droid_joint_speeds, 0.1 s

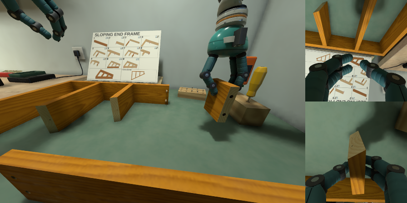R joints 116 60 -104 95 -63 77 -40, 465 -186 144, -20 -1 -98, 0 -100 0, 15, tips 0 -16 144, 12 16 147, -12 16 147. L joints 145 86 -122 120 -96 57 154, 524 273 287, 56 1 -83, 0 100 1, 13, tips 0 16 145, 12 -14 147, -12 -14 146. Torso joints 456. Base. Head 0 25. Camera 199 0 234, 91 0 -42, 0 -100 0

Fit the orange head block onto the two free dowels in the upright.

[0.02, 0.03, 0.00, 0.05, 0.00, 0.01, 0.03, 0.99, 0.000, 0.000, 0.000, 0.000, 0.000, 0.000, 0.000, 0.000, 0.000, 0.00, 0.00, 0.00, 0.00, 0.00, 0.00, 0.00, 0.90, 0.000, 0.000, 0.000, 0.000, 0.000, 0.000, 0.000, 0.000, 0.000, 0.000, 0.000, 0.000, 0.00, 0.00, 0.00]
